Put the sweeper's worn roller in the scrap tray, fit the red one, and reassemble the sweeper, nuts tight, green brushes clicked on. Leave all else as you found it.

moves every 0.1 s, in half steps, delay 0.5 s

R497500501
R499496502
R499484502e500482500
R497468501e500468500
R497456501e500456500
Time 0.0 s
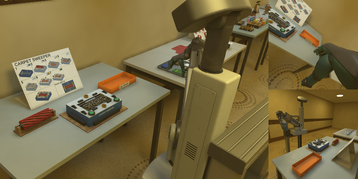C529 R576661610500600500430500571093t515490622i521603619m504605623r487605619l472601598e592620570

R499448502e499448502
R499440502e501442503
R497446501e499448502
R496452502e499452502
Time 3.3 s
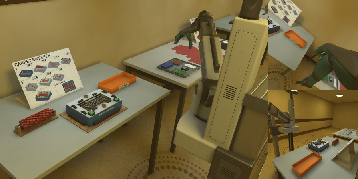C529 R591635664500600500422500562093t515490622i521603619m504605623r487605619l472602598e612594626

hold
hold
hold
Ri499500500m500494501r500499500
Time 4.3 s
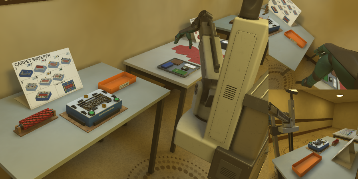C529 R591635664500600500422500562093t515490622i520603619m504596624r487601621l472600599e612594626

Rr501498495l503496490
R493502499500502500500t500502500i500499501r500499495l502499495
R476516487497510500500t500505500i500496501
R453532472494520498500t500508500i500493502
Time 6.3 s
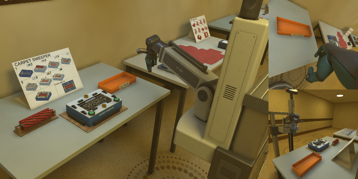C529 R529677623512598483506516599021t516521606i516577605m506536586r491531578l482532570e544625587

R408564438513542509500
R412560442511540509500
R426550451508534509500
R444538464505526507500
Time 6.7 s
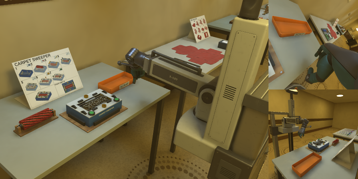C529 R512689612509599491531505595023t516518606i517578605m506536586r491531578l482532570e522638573

R470520482502514504500
R491508495
hold
hold
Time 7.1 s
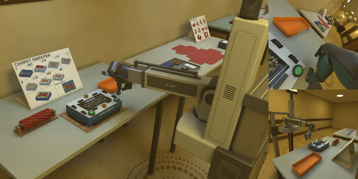C529 R493702599502600500557499582024t516518606i517578605m506536586r491531578l482532570e501650563

hold
hold
R499500504
hold
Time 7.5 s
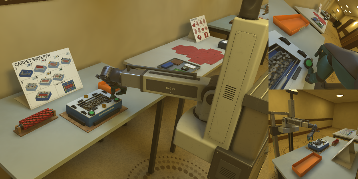C529 R489704596501600501562499579024t516518606i517578605m506536586r491531578l482532570e497652561

R499500504
hold
hold
hold
R502524504499500502500
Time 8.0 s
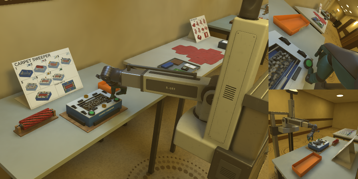C529 R489704597500600500562499579024t516518606i517578605m506536586r491531578l482532570e497652562

R500544506
R500540506
R500524503
R502514501
R502512501
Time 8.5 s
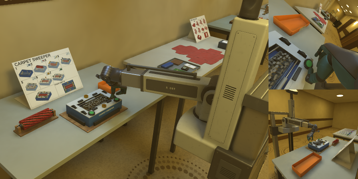C529 R489706597500600500562500579024t516518606i517578605m506536586r491531578l482532570e497653562

R500514503
R500518503t500501499i500498500
Rt500504498i500495500
Rt501507499i501491501
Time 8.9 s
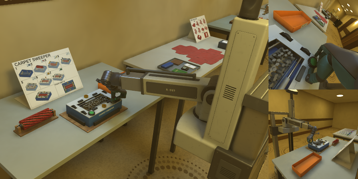C529 R489712597500600500562500579023t516519606i517578605m506536586r491531578l482532570e497658562

Rt500504500i501489501
Rt500499501i501489501
Rt501506499i501496499
Rt502519494i503485493m500499497r500499496l501500498
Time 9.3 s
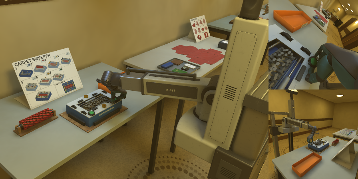C529 R489712597499600500562501579021t516521605i516577604m506536586r491531578l482532570e497658563

Rt503531486i505476484m500498496l502499496
Rt504533484i506472481m500498496r500499496
Rt504533484m500498496r500499496l502500496
Rt504533483m500498496r500499496l502500496
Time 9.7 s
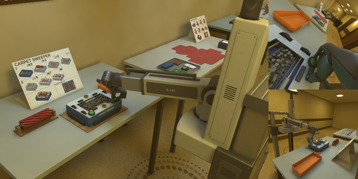C529 R489712597499600500562500578018t516521605i517570605m507536586r491531578l482532570e497658563

R500514503505500494500m500499496r500499496l501499496
R500514503511500491500m500499496r500499496l501499496
R500512503512500489500i506471480m500499496r500499496l500499496
R503512503512500489500m500499496r500499496
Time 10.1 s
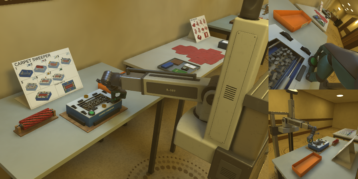C529 R489713597499600499562501579014t516523605i518570604m507534582r491530574l483531565e497658563

R503514503509500492500m500499496r500499496l500501498
Rm500500496r500500496
hold
hold
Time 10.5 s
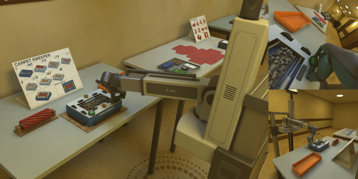C529 R489712597503600504562495579013t516524604i518571604m507533577r491529570l484530560e495659561

R503508505t504528487i505474484m500500498r500500497l501500500
R503502505t503524490i504478488
R503498503t503521491i503481491r500500497
R503492503501502498500t502519492i503483493
R502484504496502502500t501517493i503485494
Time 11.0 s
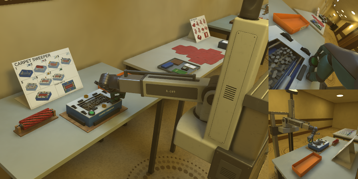C529 R489712597505600507561491579013t516524604i518571604m507532572r492528566l483531557e495660560

R502476504492500506500t500516493i502486494
R502470504t501515494i502486494
R502468504
R500480503t500514494i502487495
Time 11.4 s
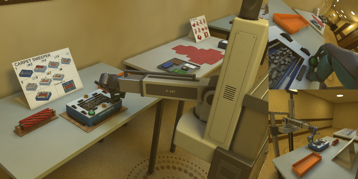C529 R489711597506600507561491578013t517523605i517570604m507532570r492528565l484531556e495660559

Rl500500501
hold
hold
Rt501513495
